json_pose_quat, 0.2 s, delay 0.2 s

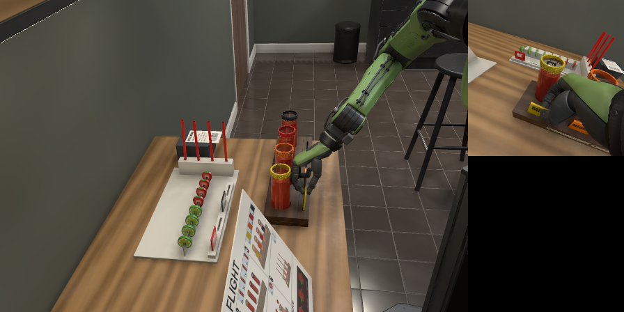R 307 -320 910, 19 29 -94, 79 -61 -3, 0, tips 15 42 123, 21 55 122, 3 57 126, -10 40 66. Base. Camera 869 442 1644, -35 -76 -55, -89 45 -6
{"arm": {"position": [0.307, -0.320, 0.910], "rotation": [0.090, -0.885, -0.431, -0.153], "gripper": 0.000, "thumb": [0.015, 0.042, 0.123], "index": [0.021, 0.055, 0.122], "middle": [0.003, 0.057, 0.126], "ring": [-0.010, 0.040, 0.066]}, "base": [0.000, 0.000, 0.000]}

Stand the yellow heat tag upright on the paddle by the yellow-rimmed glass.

{"arm": {"position": [0.307, -0.320, 0.905], "thumb": [0.015, 0.055, 0.118], "index": [0.021, 0.050, 0.120], "middle": [0.004, 0.054, 0.124]}}
